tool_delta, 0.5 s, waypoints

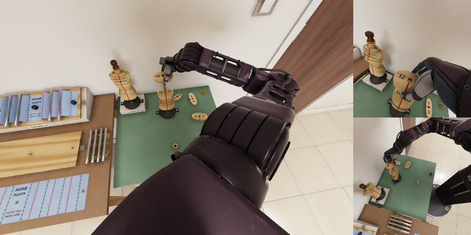R -55 437 447, -42 91 -7, -17 0 99, 33, tips 12 8 104, 12 70 105, 5 38 53, -9 35 47, -18 35 43. Base. Head -49 61. Camera 731, 0 87 49, 100 0 0

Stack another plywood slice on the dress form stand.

R483499535500500500485t501516498i501484498m500500500r501499501l500499500 B500500500 E501500
